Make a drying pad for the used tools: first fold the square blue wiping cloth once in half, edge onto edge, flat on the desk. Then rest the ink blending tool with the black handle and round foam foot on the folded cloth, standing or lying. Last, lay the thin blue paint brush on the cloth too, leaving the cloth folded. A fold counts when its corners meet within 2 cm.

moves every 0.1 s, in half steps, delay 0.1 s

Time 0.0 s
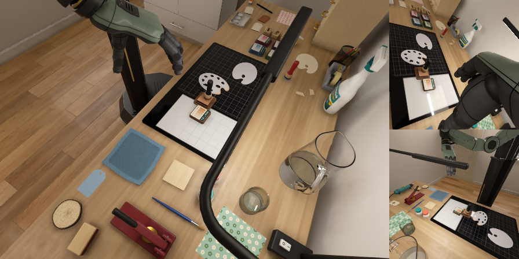C558 R476583345500600500597500524115t519487648i527625649m505626650r484626645e458539417

hold
R495500494500512500500t500503501i500496501m500496500r500496500
R488498483500528500500t500507501i500493501m500493500r500493500
R481498475500542500500t500510501i500491500m500490500r500490500
R478498470500552500500t500510500i500491500m500490500r500490500
R477498467500558500500t500510500i500491500m500489500r500490500
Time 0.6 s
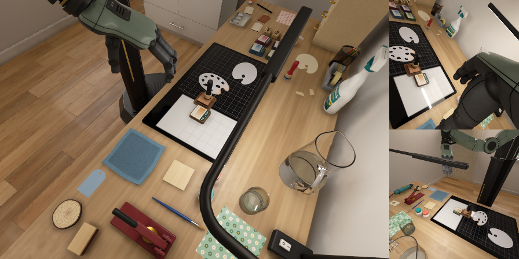C558 R473583340500600500600500499100t520496649i527615650m505617650r484617645e456541418

R477498467497558500500t500510500i500490500m500489500r500490500
R477498467497556500500t500511500i500489500m500489500r500490500
R479500466500558500500t500511500i500489500m500490500r500489500
R477498464500558500500t500510500i500490500m500490500r500489500
R476498466497558500500t500510500i500490500m500490500r500489500
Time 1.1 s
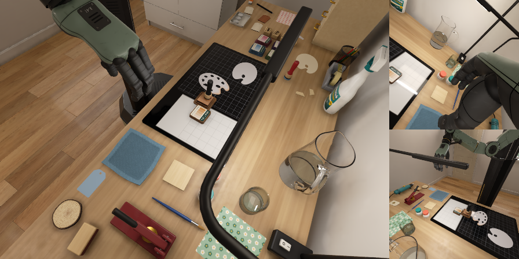C558 R467582331500600501584500446067t520513649i527599650m505599650r484600645e454546423

R476498466497556500500t500509500i500490500m500489500r500490500
R477500467499556502500t500509500i500489500m500489500r500490500
R477498467499558502500t500509500i500494500m500494500r500495500
R479498466499558502500t500509500i500494500m500495500r500495500
R479498466499558502500t500503500m500496500r500496500
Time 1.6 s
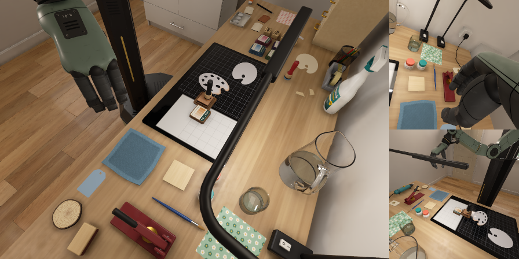C558 R460582321501600501543500410038t520527649i527584650m505585650r484586645e456550427

R479498466499558502500i500499500m500499500r500496500
R479498466499556502500t500505498i500496499m500498499
R479498466499556502500t500502500i500499500m500499500
R479498466499558502500t500503500i500498500m500499500
R479498466500558503500t500506499i500497499m500498500
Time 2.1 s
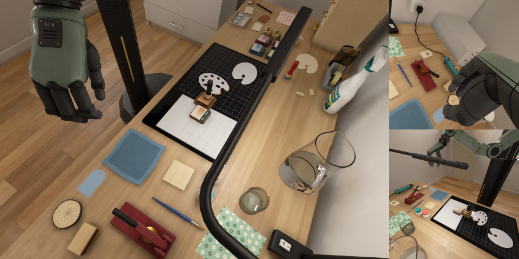C558 R454581311501600500490500401029t520532648i527580650m505581650r484581645e460548425

R480498470500552503500t500499500i500501500m500499500
R486498476499540502500m500501500
R491498485499524502500
R495500496500510503500m500501500
hold
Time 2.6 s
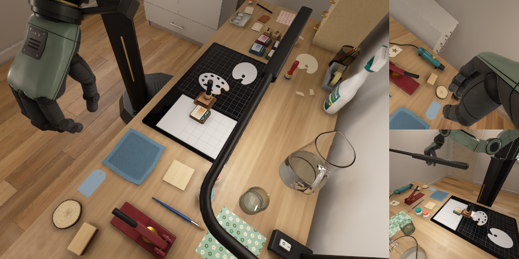C558 R450581305501600500454500411030t519532648i527581650m505581650r484581645e464542418

R502500501
hold
R500502500
R500510500e500512503
R499520502e500524503
R502528501e500532500
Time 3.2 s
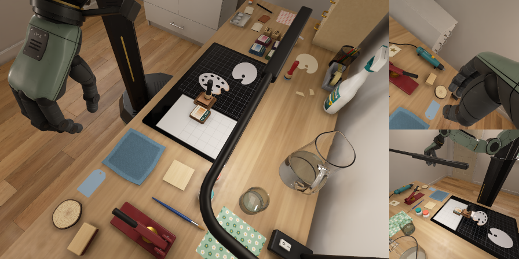C558 R450582305500600500454500411030t519532648i527581650m505581650r484581645e464543418

R500534500e500538500
R500544500e499544502
R500552500e500546503
R500556500e500546503
R500548500e500546503
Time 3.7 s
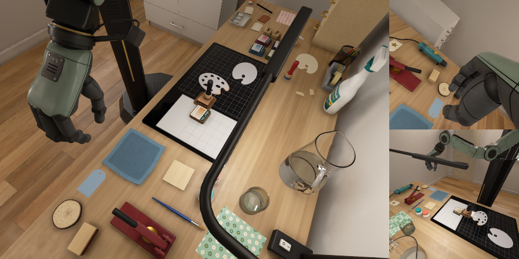C558 R450593305500600500454500411030t519532648i527581650m505581650r484581645e464553418

R500542500e500546503
R500540500e500544503
R500542500e500544503
R500542500e499544502
R500544500e499544502
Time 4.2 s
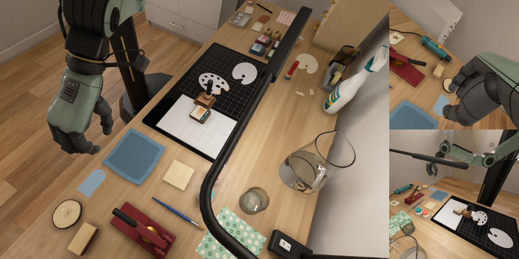C558 R450606305500600500454500411030t519532648i527581650m505581650r484581645e464566418

R500542500e499544502
R500542500e499544502
R500542500e499544502
R500542500e499544502
R500544500e500544503
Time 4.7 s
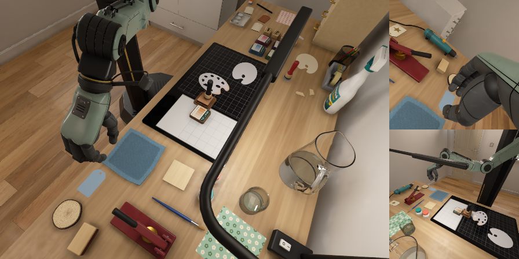C558 R450619305500600500454500411030t519532648i527581650m505581650r484581645e464578418

R500540500e500544503
R499542502e500544503
R500542500e500544503
R500544500e500544503
R500542500e502544501
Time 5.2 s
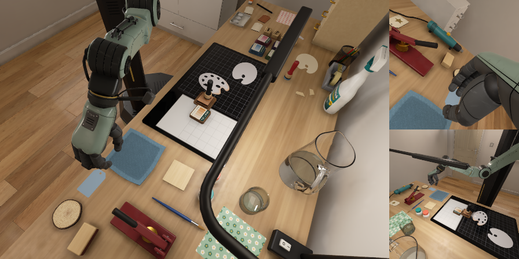C558 R450631305500600500454500411030t519532648i527581650m505581650r484581645e464590418

R500538500e500544500
R500532500e500542500
R500522500e500532500
R502514501
hold
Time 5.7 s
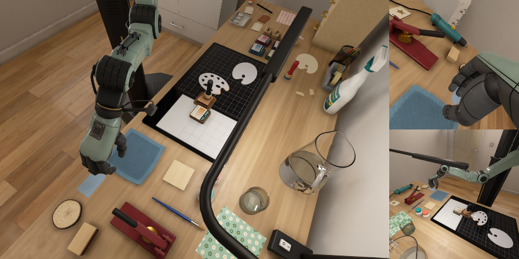C558 R450640305500600500454500411030t519532648i527581650m505581650r484581645e464601418

R499502502
hold
hold
R499520494500502500500
R497540490
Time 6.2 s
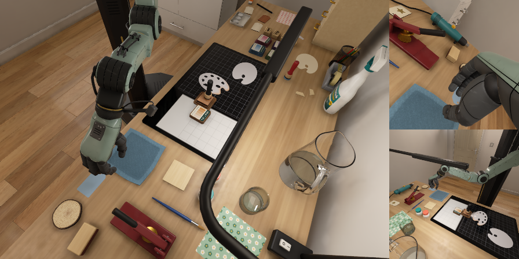C558 R450641305500600500454500411030t519532648i527581650m505581650r484581645e464601418

R497552488498502499500
R495554486
R496546492499502502500
R498532496
R501516498
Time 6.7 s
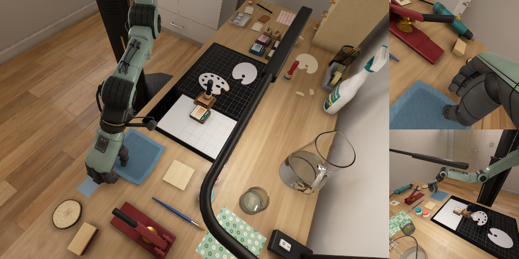C558 R449654302500600500452500412030t519532648i527581650m505581650r484581645e464600417

hold
hold
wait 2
R500506500
R500508500
R499508502t501501500
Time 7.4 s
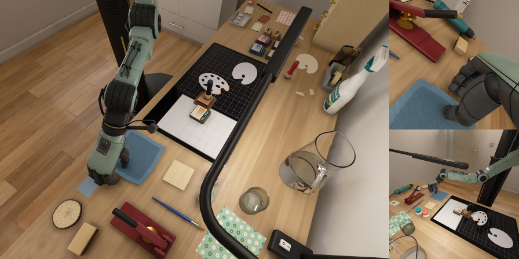C558 R449656302500600500452500412031t519531648i527581650m505581650r484581645e464600416

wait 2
Ri500498500m500499500r500498500
Rt500504500i500495500m500495500r500495500
Ri500495500r500495500
R500508500t500504500i500495500m500495500r500495500
Rt500505500i500495500m500495500r500495500
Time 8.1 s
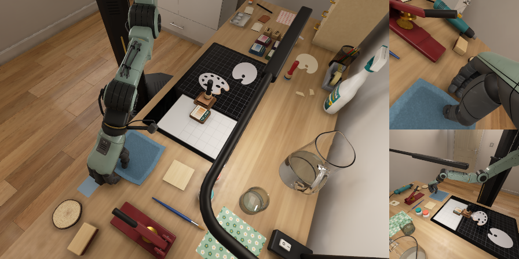C558 R449656302500600500452500412025t519532649i527577650m505577650r484577645e464600416

Rt501505500i500495500m500495500r500495500
Rt501506500i500494500m500495500r500495500
Rt501506500i500494500m500495500r500495500
Rt501502500i500494500m500495500r500495500
Ri500494500m500495500r500495500
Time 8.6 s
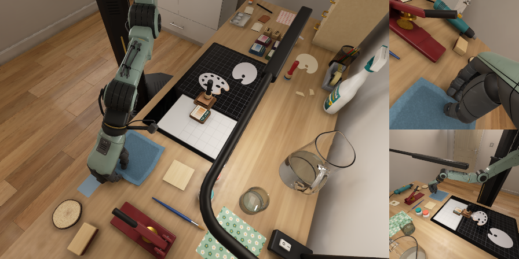C558 R449656302500600500452500412014t519536649i527568650m505570650r484569646e464599416

Ri500494500m500495500r500495500
Ri500493499m500495500r500495500
Rm500495500r500494500
Rm500495500
Rt501511498i500496499m500498499
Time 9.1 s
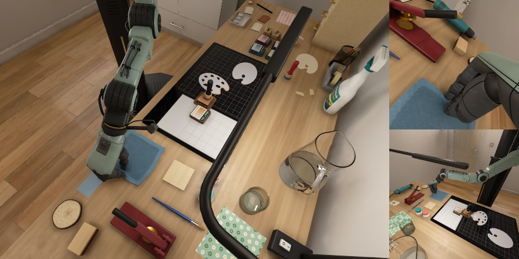C558 R449656302500600500452500412005t519536649i527559650m505562650r484561646e464599416

Rt502524493i499489495m500496497
Rt504535487i498483492m501493495
Rt504535485i498480491m501493496
R500504503
R502488507t504534485i497482491m500493496
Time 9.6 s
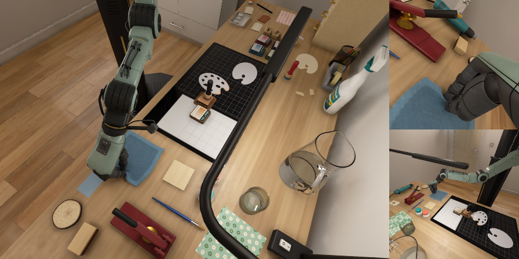C558 R449656302500600500452500412000t519541648i529557649m506558648r484558646e464600416

R506468512m500492496
R513452523493500502500t505534486i498481491
R520450533488500506500
R524458541484500511500
R526466548480500513500t505534485
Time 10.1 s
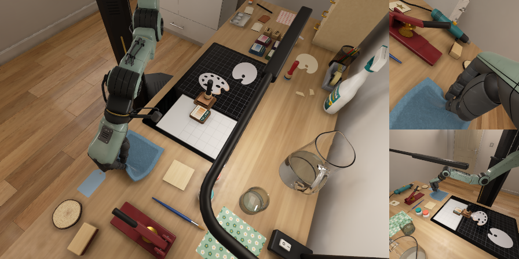C558 R452647306498600495452494412000t518542648i527559650m504558648r484558646e466607423

R530482553476500514500m502491496
R531496554472500516500
R533510556469500517500
R530522556468502518500
R528532555471502518500
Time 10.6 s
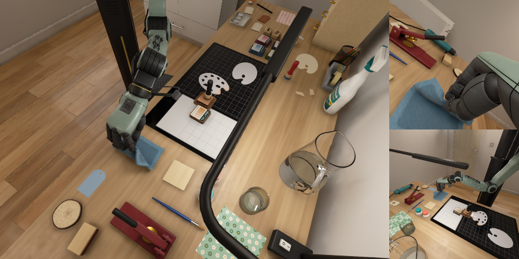C558 R459642320484594471455467417000t518543648i527559650m506559649r484558646e472625446

R529538550472500516500
R525540542477498513500
R520538530487498507500
R511528519492500504500
R505514506
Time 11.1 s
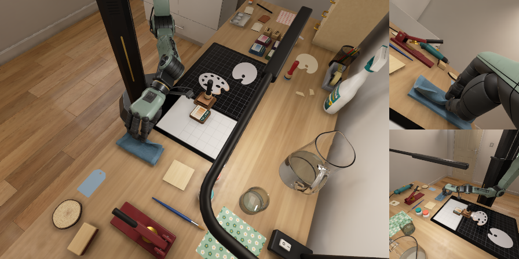C558 R465651331473583451460444427000t518543648i527559650m506559649r484558646e474634468

hold
hold
hold
Rt505529488i499483492m500494496r500503500
R499498502t503512495i500503500m499507499r499513501
Rt502491500i501521502m499516501r499527502
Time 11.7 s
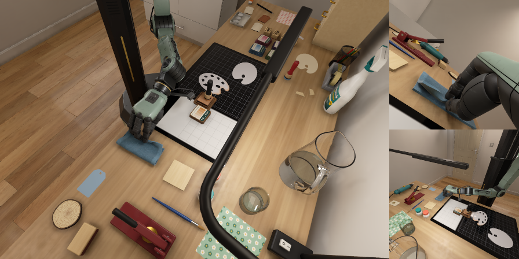C558 R466653332472582449461442428000t518543648i527560650m506560649r484560646e474634469

R500496503t501482501i500522501m500520501r500520500
R507482511504500498500t500478502i500521499m500516500r501509498
R516468522508498496500t500489501i500510498m500512500r501505498
R527454534509496495500t500497500i500504499
R540446543511492496500
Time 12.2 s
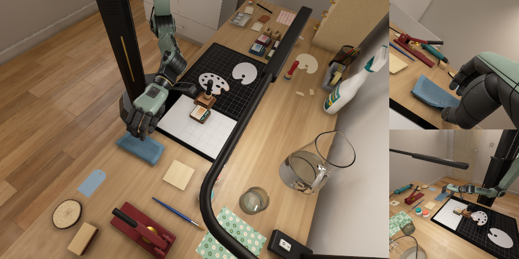C558 R468648336474584452460446426040t520526649i527586650m505584649r484584645e474634470

R552442548515486497500t500501500
R560442549518484496500
R566444549516482495500
R569448551516480495500
R570454554519480495500
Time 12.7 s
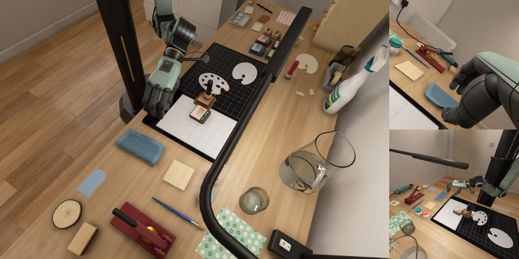C558 R484633350484591461470458415040t520527649i527586650m505586650r484586645e476635472

R574458555519480495500
R577464554516482495500
R577472557516482495500
R577478557519482495500
R577484557516482495500
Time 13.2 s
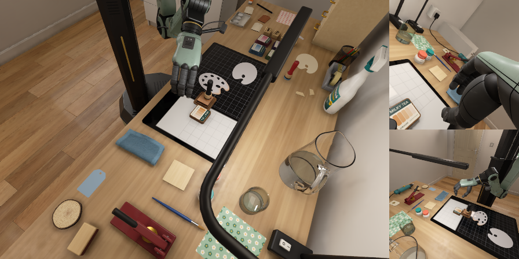C558 R505623366493596474485473405040t520527649i527586650m505586650r484586645e481634469

R576490556515484497500
R571496552515486497500
R555498540511488496500
R536500525508492496500
R517500513
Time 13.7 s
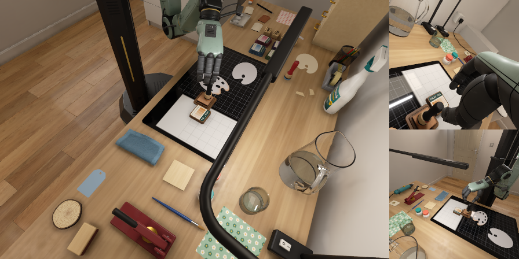C558 R523621380499599484497484401040t520527649i527586650m505586650r484586645e487632468

hold
hold
hold
R501518498503500500500
R502536497507500501500
R500544497508500499500
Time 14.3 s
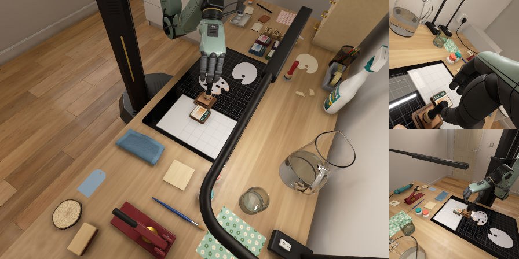C558 R524623381500599487498487401040t520527649i527586650m505586650r484586645e487632468

R500544497508500499500
R500540497507500501500
R500532497506500499500
R501518498
hold
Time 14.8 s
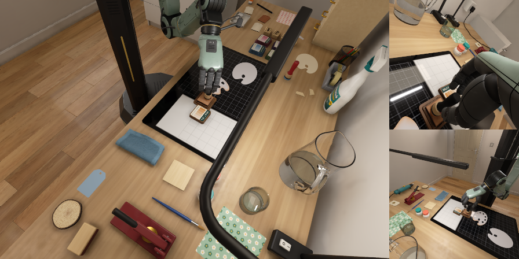C558 R524634381500600494498494400040t520527649i527586650m505586650r484586645e485633470

hold
R499500502t500501500i500499500m500499500r500499500
Rt500505500i500495500m500495500r500496500
R500500500
Rt500504500i500495500m500495500r500496500
Rt500504500i500495500m500495500r500496500
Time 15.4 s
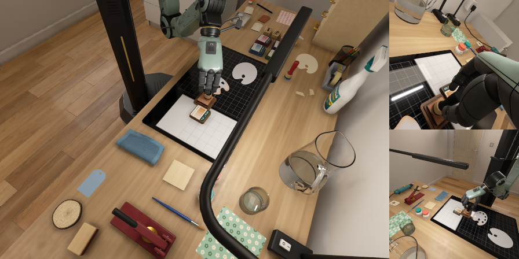C558 R524635381500600494498494400032t520530649i527582650m505582650r484583645e484633471

Ri500495500m500495500r500496500
Rt500504500i500495500m500495500r500496500
Rt499504500i500495500m500495500r500496500
Rt499504500i500495500m500495500r500496500
Rt500504500i500495500m500495500r500496500
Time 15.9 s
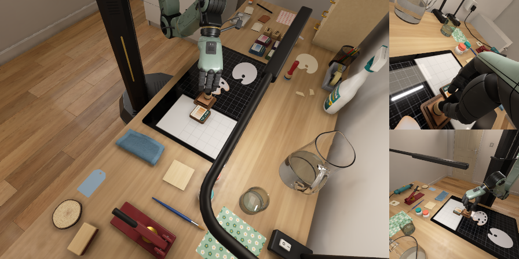C558 R524635381500600494498494400019t520536649i527574650m505574650r484577645e485633471

Rt500504500i500495500m500495500r500496500
Rt500501500i500499500m500499500r500496500
Rt501505498i500498499r500493500
Rt501510497i500496498m500498499
R500496500t501513496i500493497m500497498
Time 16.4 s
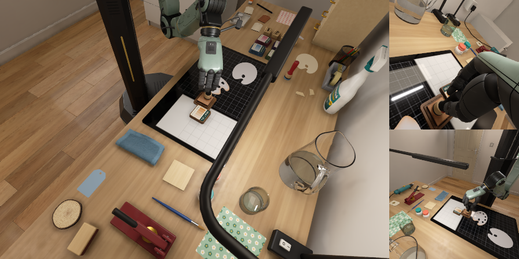C558 R524635381500600494498494400014t519538649i527571650m505571650r484570645e485633471

R497476498t501511497m500496498
R490458490500502500500t501509498i499494498r500499500
R471462465500508500500t501507498i499496499
R449476438502512501500
R435490424502514501500
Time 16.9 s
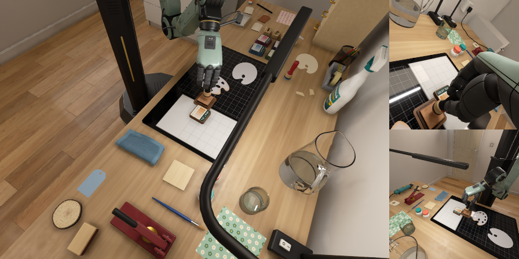C558 R521628377500600494495494400011t520540648i527570649m505571650r484565645e487631465

R431498419500516500500
R433502420497516500500t500509498i500494499
R433502420497518500500t500510497i500493498m501495498
R431504419499518502500t501511497
R431504419499516502500
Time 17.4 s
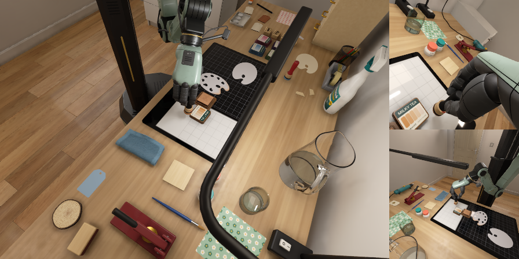C558 R503627355499600495480495402011t519540648i527569650m505571650r484565645e484626451

R431504419497516500500
R431504419497518500500
R433504420497518500500
R435510424497516500500
R451530442499512502500
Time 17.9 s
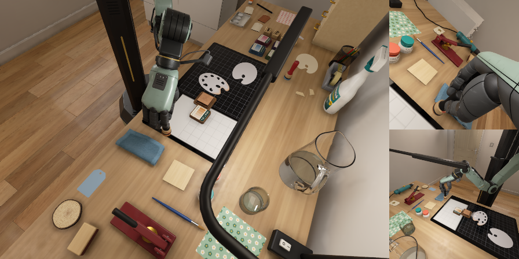C558 R484628332499600496465496407011t519540648i528569650m505571650r484565645e479618436

R470550464
R487546485497502500500
R498532499497502500500
R502516501
hold
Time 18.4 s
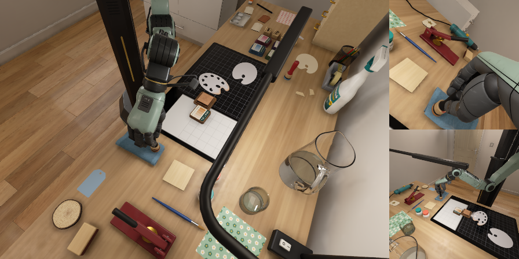C558 R476638323498600496459495409011t519540648i528569650m505571650r484565645e476616433

hold
hold
R502500501t501508498i499496499m500496499
R502498501t500503499i500499499m500499499
Rt500499500i501500500m500501500
R500498500i500501500r500501500
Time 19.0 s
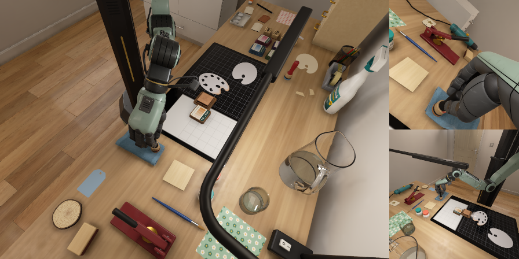C558 R477638323498600495459495409011t519540648i527570650m505571650r484565645e476616434

R500496500t500499500m500501500r500502500
R500494500t500499500i500501500m500501500r500502500
R500482500t500497500i500503500m500503500r500504500
R500468500t500493500i500509500m500508500r500509500
R500454500t500491500i500511500m500510500r500510500
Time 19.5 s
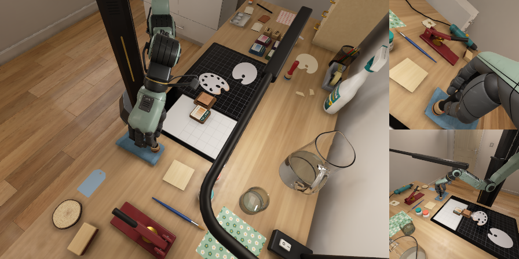C558 R477637323498600495459495409017t519537648i528572650m505574650r484568645e476616433

R500448500t500491500i500511500m500509500r500515500
R500458500
R500472500t501498500
R500484500m500501500
hold
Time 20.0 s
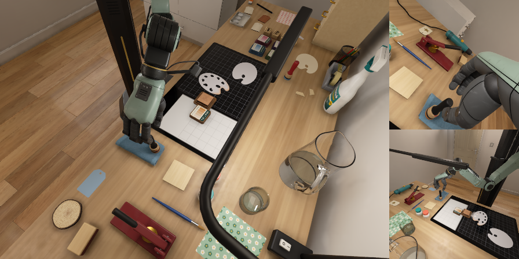C558 R477625323498600495459495409039t519527648i528585650m505585650r484585645e477613429

hold
hold
hold
Rt500496501i499506501m500495497r500499500
Rt500484503i497519503m501480484r500487494
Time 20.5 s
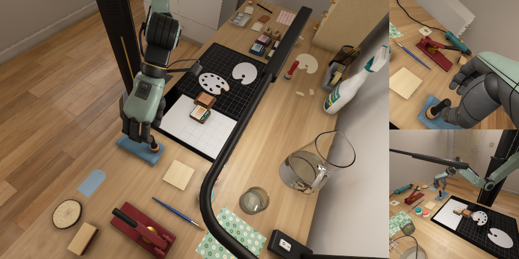C558 R477625323498600495459495409040t520527648i528586650m505586650r484586645e477612429

Rt500472501i494527501m502469462r501466471
Rt500471499i493530497m502476452r502465447
Rt500477497i495520496m502489461r501482451
Rt500487497m501497483r501496471
Rm500499493r501501488
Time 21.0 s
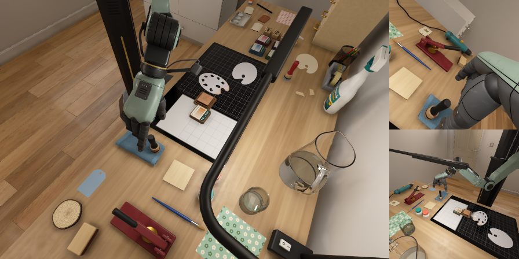C558 R477625323498600495459495409076t519493649i520623649m507553597r486548593e477612429

Rm500501497r501500494
R501498498t500506501i500498500m500501497
R505494484498500496500t500510501i500495501r500500498
R513492464496502492500t500511501i500493500
R518488443494502488500t500510500i500494499
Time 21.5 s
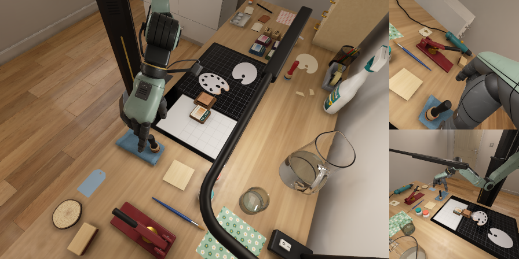C558 R477624322499600495459495409072t520493648i520617651m508553590r487548580e477611428

R525482426492502484500t500510500i500494499
R528478418491502483500t500511500i500493499
R529478416491504483500t500510497i500492500
R529474416489504481500t500510490i499490495
R529468416487504480500t501511484i500490490
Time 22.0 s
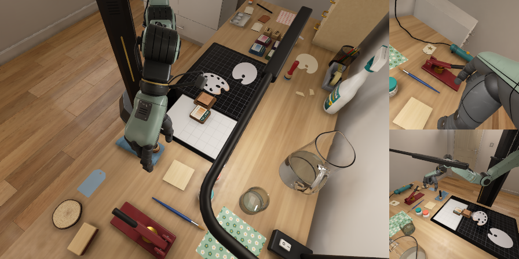C558 R485620302513599489456496410049t520510648i520605650m508552590r487548580e478598416

R527462420487504480500t502507486i502491485
R526456421489502481500t502506490i503492486
R524454430489502481500t501507495i502491491
R523456437491504483500t500509498i501491497
R518464451491504485500t500509499i501490499
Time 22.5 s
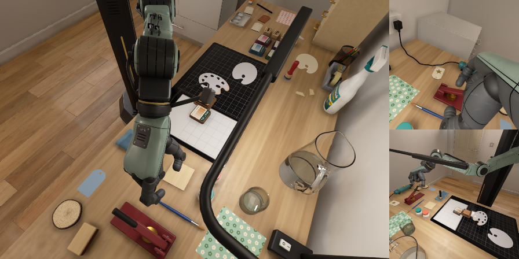C558 R493610280530593481453497412027t522524629i522588631m508552590r487548580e478577403

R511472466493502489500i501495500
R505484484t500501500i500495500
R502492494i500497500
Rt500501500
Rt500503500
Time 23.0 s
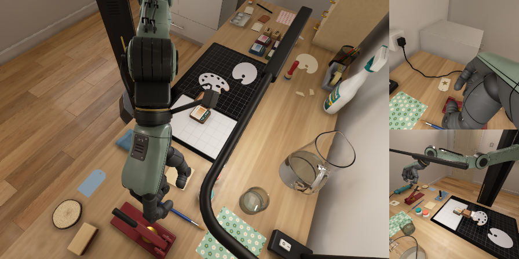C558 R497604271537590477451498413014t522532629i523578631m508552589r487548580e478564398

Rt500501499i500498499
R500504500t500501500i500499500
R499512502t500501500i500499500e499518502
R499524502t501504499i501497499m500500498r500500498e499532502
R500536500t500501500i500501500m500500501r500500501e500540500
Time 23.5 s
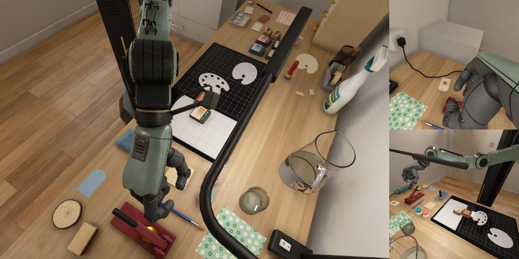C558 R497605271537590477451497413011t522535629i523577631m508552589r487548580e478565398

R501542498m500500501r500500501e500542500
R500550500e499548502
R500554500e499548502
R500552500e499548502
R500544500e499546502
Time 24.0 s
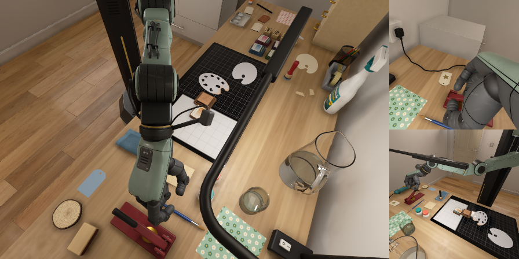C558 R497618271537590477451497413010t522536629i524577630m508552590r487548580e478578398

R500544500e500546500
R499542502e500546500
R499542502e500546500
R500544500e500546500
R500544500e500544500
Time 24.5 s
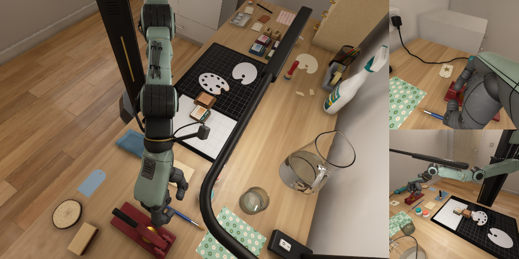C558 R496630271537590477451497413010t522536629i524577630m508552590r487548580e478590398

R500542500e500544500
R500542500e500546500
R502544501e500546500
R502546501e500546500
R500544500e500546500
